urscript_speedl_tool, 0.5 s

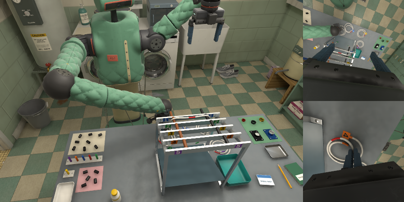R 65 872 686, 1 100 0, -56 1 83, 4. L 219 323 747, 0 100 0, 98 0 20, 110. Camera 1663, 0 67 74, 100 0 0

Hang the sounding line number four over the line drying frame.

speedl(in_tool([0.030, 0.037, -0.144, 0.02, -0.06, 0.10]), a=5) # right
rq_move(254) # right
speedl(in_tool([0.000, 0.000, 0.000, 0.00, 0.00, 0.00]), a=5) # left
rq_move(0) # left
